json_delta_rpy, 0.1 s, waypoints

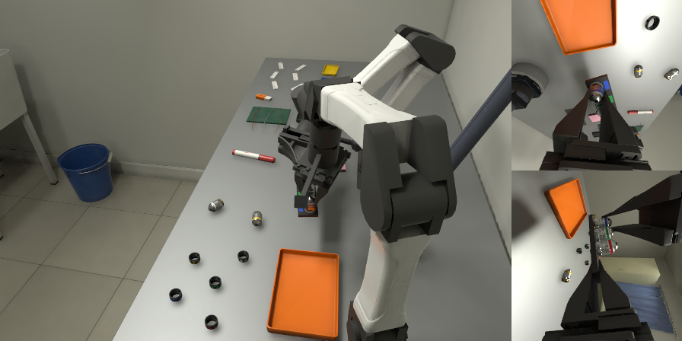R 222 -69 134, 25 94 -23, -4 24 97, 7. L 199 37 142, 4 -24 -97, 94 -31 11, 23. Camera 153 681 687, 19 -79 -59, -98 -22 -3

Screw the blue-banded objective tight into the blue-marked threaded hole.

{"right": {"position": {"x": -0.4, "y": -0.3, "z": 0.6}, "rotation": {"roll": 0.1, "pitch": -0.1, "yaw": 0.1}, "grip": 0.00}, "left": {"position": {"x": 2.4, "y": -1.5, "z": 0.0}, "rotation": {"roll": 6.0, "pitch": -9.8, "yaw": -46.7}, "grip": 0.18}}
